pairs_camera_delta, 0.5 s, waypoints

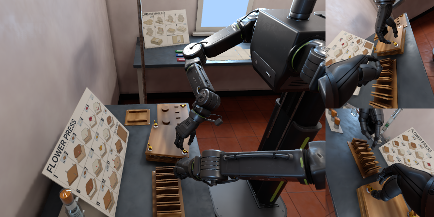R 90 145 847, 0 78 63, -86 32 -40, 25, tips 13 21 105, 20 58 105, 5 58 106, -9 34 55, -18 33 49. L 81 231 704, 0 79 61, 60 48 -63, 0, tips 28 -66 79, 24 -93 101, 4 -33 54, -8 -32 50, -18 -31 46. Base. Camera 736, 0 -79 -61

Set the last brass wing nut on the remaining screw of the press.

R: position x=+1 y=-13 z=+12 rotation rx=+0.1 ry=-2.5 rz=-2.0 grip=+1 thumb thumb_x=+0 thumb_y=+0 thumb_z=+0 index index_x=+0 index_y=+0 index_z=+0 middle middle_x=+0 middle_y=+0 middle_z=+0 ring ring_x=+0 ring_y=+0 ring_z=+0 little little_x=+0 little_y=-1 little_z=+1 | L: position x=+0 y=+0 z=+0 thumb thumb_x=+0 thumb_y=-1 thumb_z=+0 index index_x=+0 index_y=+0 index_z=+0 middle middle_x=+0 middle_y=+0 middle_z=+0 ring ring_x=+0 ring_y=+0 ring_z=+0 little little_x=+0 little_y=+0 little_z=+1 | base forward=+0 left=+0 turn_left=+0.0
